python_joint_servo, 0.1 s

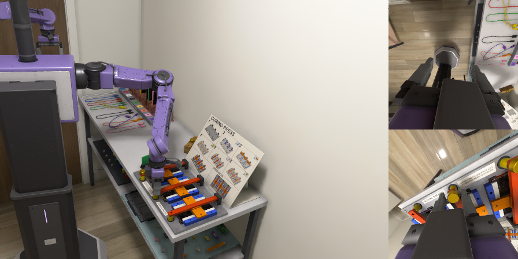R joints 97 96 -69 103 118 -75 96, -273 -450 52, 0 0 -100, 99 -11 0, 38. L joints 142 -13 38 67 12 -90 67, 515 -46 374, 0 0 -100, 0 -100 0, 94. Torso joints 829. Base. Camera -1299 -196 923, 82 -32 -48, -32 -94 9
right.servo_j([1.694, 1.677, -1.208, 1.803, 2.066, -1.302, 1.671])
right.gripper.move(0.038)
left.servo_j([2.481, -0.220, 0.655, 1.176, 0.217, -1.571, 1.175])
left.gripper.move(0.094)
torso.move(0.829)
base.move(0.000, 0.000, 0.000)

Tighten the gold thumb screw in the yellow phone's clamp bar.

right.servo_j([1.696, 1.675, -1.209, 1.805, 2.066, -1.299, 1.014])
